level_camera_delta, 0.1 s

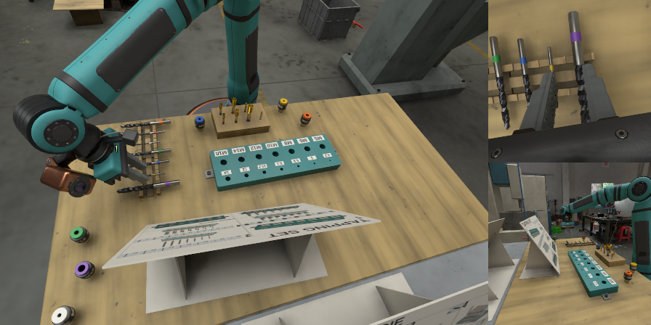R -197 544 320, 43 89 15, 32 0 -95, 27. Camera 627, 9 83 56, 99 -11 0

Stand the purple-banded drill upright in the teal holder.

R506527493500509498500
